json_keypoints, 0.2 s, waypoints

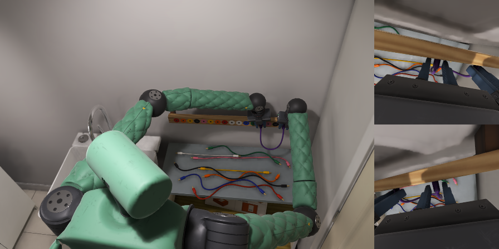R 882 -441 276, 26 17 -95, 7 -99 -16, 28. L 877 -325 277, 18 -14 -97, 6 -99 16, 28. Camera -262 -316 1534, 64 22 -73, 21 -97 -11
{"right": {"points": [850.3, -461.5, 389.9, 879.8, -417.6, 279.6, 883.2, -464.7, 272.1]}, "left": {"points": [854.8, -307.8, 393.3, 878.0, -348.8, 280.3, 875.3, -301.6, 272.8]}}

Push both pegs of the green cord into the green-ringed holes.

{"right": {"points": [837.5, -462.5, 394.9, 870.4, -420.4, 284.8, 871.4, -467.6, 277.5]}, "left": {"points": [845.2, -306.6, 398.7, 869.8, -347.0, 285.8, 864.4, -300.1, 278.0]}}
